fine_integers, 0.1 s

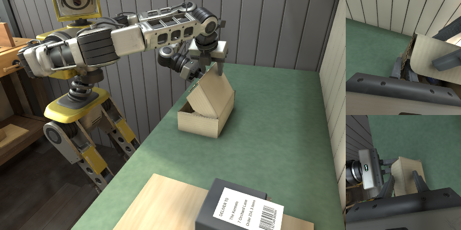R 513 69 164, -1 50 -87, 100 1 0, 49. L 512 119 104, 93 3 -36, 5 -100 3, 13. Base. Camera 750 -729 492, -38 77 -52, 91 42 -4
51310,6935,16361,-19190,-19298,-5097,4931,51178,11853,10444,-25863,-842,-17768,1314,0,0,0

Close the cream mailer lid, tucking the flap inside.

51459,6967,16133,-19214,-19341,-5118,4914,49982,11746,10945,-25869,-843,-17759,1302,-7,-4,-1
